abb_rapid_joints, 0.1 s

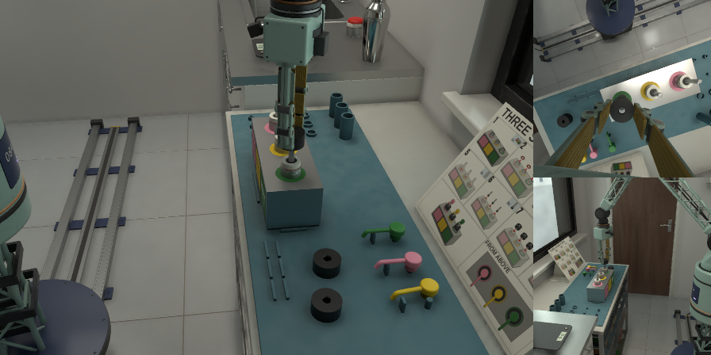R joints 23 40 105 0 35 -164, 729 -294 226, 0 0 -100, 62 78 0, 54. Torso joints 224. Base. Camera 413 -1088 716, 26 77 -58, 95 -31 0
MoveAbsJ [22.8,39.9,104.8,-0.1,35.4,-164.3], vmax, fine, tool0;
g_MoveTo 53.9;
Set_torso [224.2];
Set_base [0.0,0.0,0.0];

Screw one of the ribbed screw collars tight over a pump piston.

MoveAbsJ [22.7,41.6,105.2,-0.6,33.2,-163.7], vmax, fine, tool0;
g_MoveTo 44.2;
Set_base [0.0,0.1,0.0];
